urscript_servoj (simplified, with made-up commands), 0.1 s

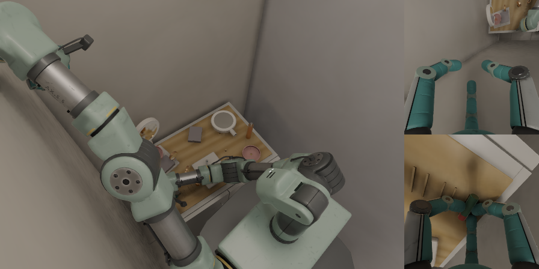R joints 40 -6 -62 70 71 -116 19, 443 82 13, 0 0 -100, 18 98 0, 14, tips 0 -20 133, 6 5 134, -14 8 132. L joints 142 -10 124 24 -65 -134 61, 584 156 772, 41 -21 -89, -89 -30 -34, 40, tips 0 28 147, 24 -14 146, -24 -14 147. Torso joints 494. Base. Camera 36 236 1265, 38 -35 -86, -69 -72 -2
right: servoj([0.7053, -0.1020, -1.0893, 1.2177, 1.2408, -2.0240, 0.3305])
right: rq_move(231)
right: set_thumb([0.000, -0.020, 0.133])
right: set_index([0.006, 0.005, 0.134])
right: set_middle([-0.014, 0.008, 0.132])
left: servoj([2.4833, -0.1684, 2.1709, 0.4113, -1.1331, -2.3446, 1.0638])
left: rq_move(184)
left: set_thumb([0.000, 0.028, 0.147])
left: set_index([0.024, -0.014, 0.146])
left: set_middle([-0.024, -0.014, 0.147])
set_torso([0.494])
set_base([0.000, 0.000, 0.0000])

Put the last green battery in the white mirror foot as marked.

right: servoj([0.6469, 0.0360, -1.0708, 1.4975, 1.2129, -2.0125, 0.3716])
right: rq_move(255)
right: set_thumb([0.000, -0.014, 0.130])
right: set_index([0.002, 0.001, 0.128])
right: set_middle([-0.010, 0.006, 0.129])
left: servoj([2.4861, -0.1714, 2.1704, 0.4162, -1.1332, -2.3444, 1.0620])
left: rq_move(183)
left: set_middle([-0.024, -0.014, 0.146])
set_base([0.000, 0.000, -0.0001])
